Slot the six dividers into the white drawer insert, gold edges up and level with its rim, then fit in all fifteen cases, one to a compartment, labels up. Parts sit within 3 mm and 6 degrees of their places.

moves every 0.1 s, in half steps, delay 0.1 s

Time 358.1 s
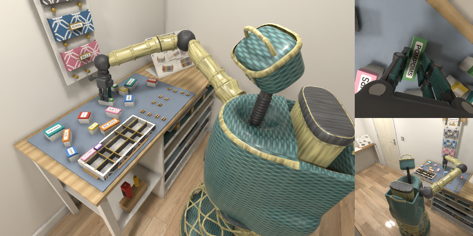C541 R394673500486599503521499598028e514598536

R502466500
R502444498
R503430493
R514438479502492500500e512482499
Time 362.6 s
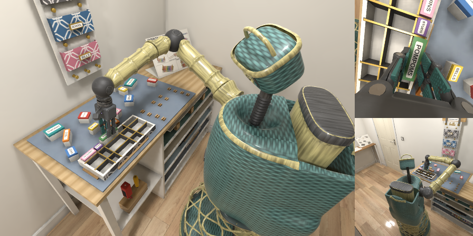C541 R420667419492599489414499551028e498593520

R500524500e492516502
R500520500e494514501
R500514500e496508501
hold
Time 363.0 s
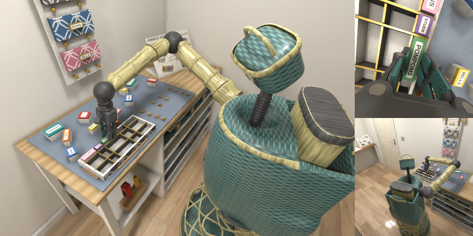C541 R420672419492599489414499551028e496595520

hold
hold
R500502500500500500510
R500500500500500500507
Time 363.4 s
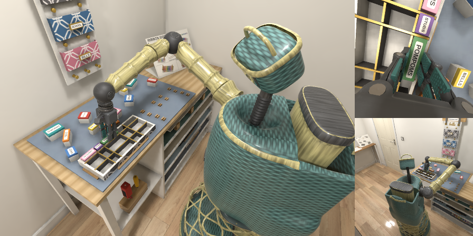C541 R420673419492599489414499551028e496596520

hold
R500492500
R498478498
R494466499502496500505
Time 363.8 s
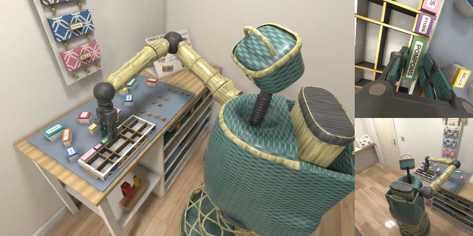C541 R420673419492599489414499551035e496595520

R476472501502484502500
R453486500504472501500
R425496502506466501500
R402498503508464500500
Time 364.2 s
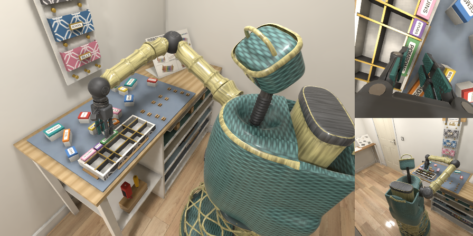C541 R415667419493599490409498541035e494595518

R392500503508464500500
R388502504508462500500
R391502505508462500500
R397500504508462500500
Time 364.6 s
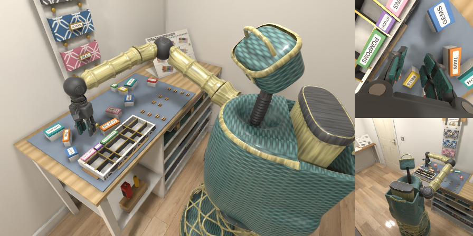C541 R395666420496600493402497517040e482599505

R411502503506462501500
R427504502506464499500
R446512504506466499500
R461516500504470501500
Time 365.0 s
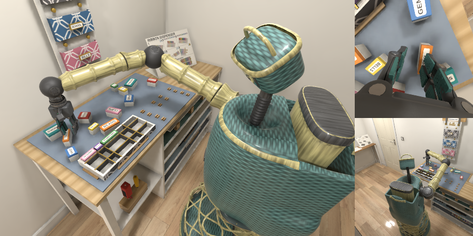C541 R372667421500600498401500484040e471605491

R478510501502480502500
R488502501502492502500
hold
R500500500
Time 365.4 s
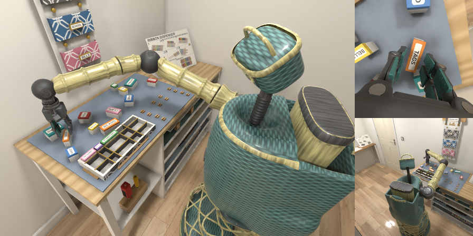C541 R366669422501600500405501469040e467608486

hold
hold
R502508498
R501518496
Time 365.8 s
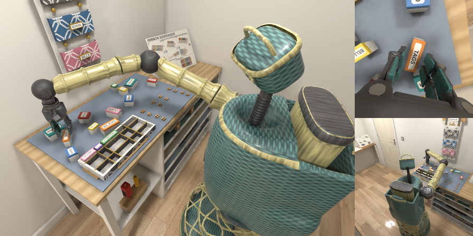C541 R366669422500600500405500469040e467608486

R500522498
R500520498
R502514498
hold
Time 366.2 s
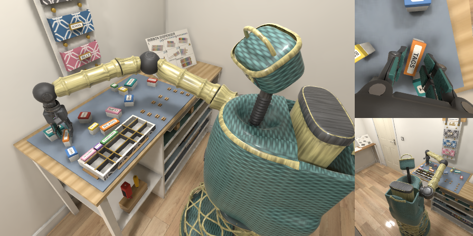C541 R366673421500600500405500469040e467610486

hold
R500500500500500500484
hold
hold
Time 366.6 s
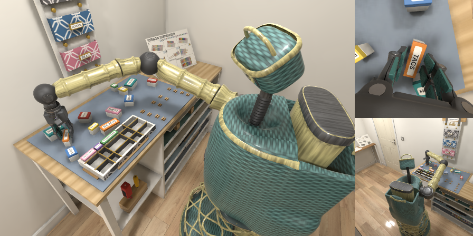C541 R366674421500600500405500469040e467610486

hold
hold
R500500500500500500494
hold
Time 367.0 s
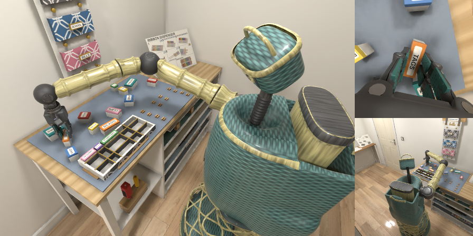C541 R366674421500600500405501469028e467610486

hold
R500480500
R502456500
R506434501
R511426504500504500500
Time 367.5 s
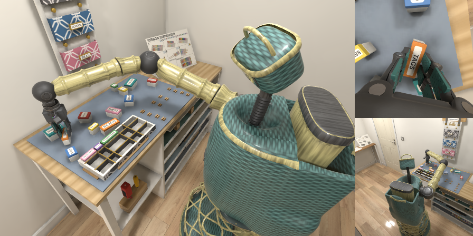C541 R366671421500600500405501469028e467608486

R529442512500514500500
R556466523500522500500
R583484535500528500500
R605494543500532498500
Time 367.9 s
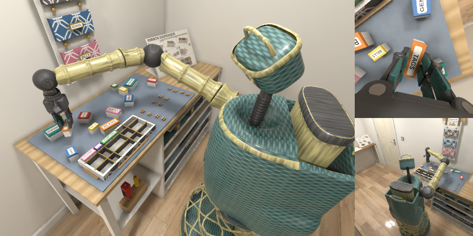C541 R373658424500600501402500479028e473600491

R617498546500532498500
R617500548500532498500
R619500548500532498500e581488589
R619498548500532498500
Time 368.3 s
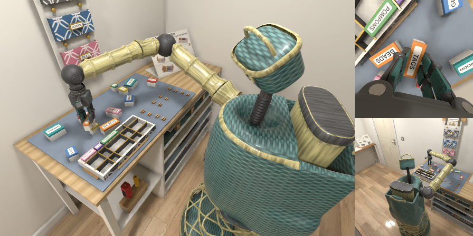C541 R397657434499600501400499503028e489594512

R617498548499532496500
R612500545499532496500
R599500540500532498500
R583502535500532498500
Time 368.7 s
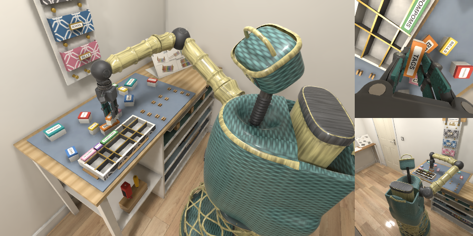C541 R423657444499600500404499527028e508592529

R565512527500530498500
R547522518502526498500
R527528511502516498500
R513528503500508498500
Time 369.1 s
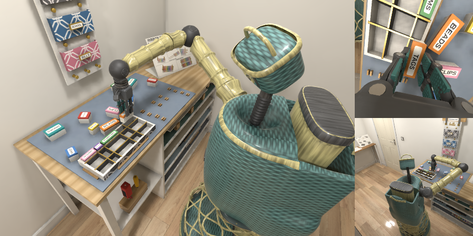C541 R438660450499600500412499548028e520591537

R504520501
R502508500
hold
hold
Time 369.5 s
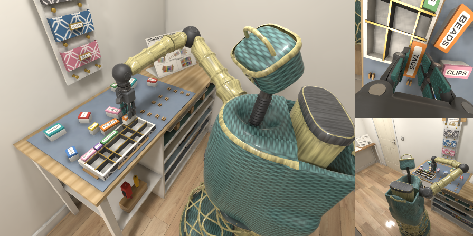C541 R440664451500600500414500551028e521593538

R498500500
hold
hold
hold
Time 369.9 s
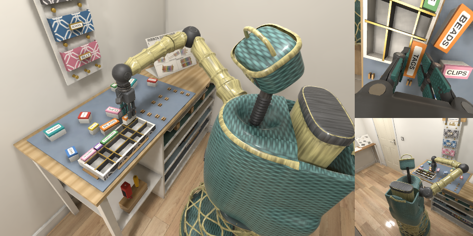C541 R440664451500600500414500551028e521593538

R502502498500502500500
R500506498
R500510500
R500512500
R500516500
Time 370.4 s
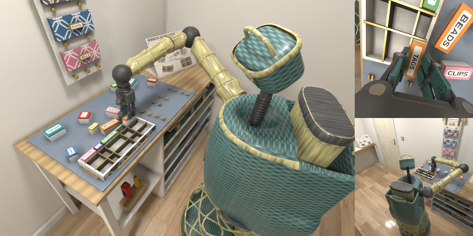C541 R440665451500600500414500551028e521593538

R500520498
R500524498e493516504
R500524500
R502522500
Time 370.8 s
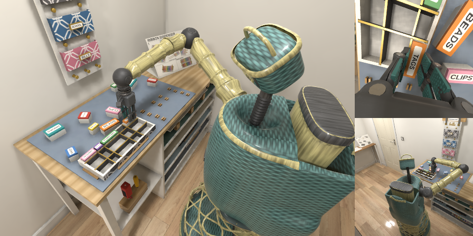C541 R440670450500600500414500551028e520596539

R502514500
R500506500
hold
hold
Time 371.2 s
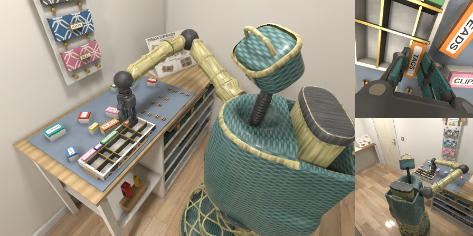C541 R440673451500600500414500551028e519597539

R500502500500500500510
R500500498500500500507
R500496498
R500492500
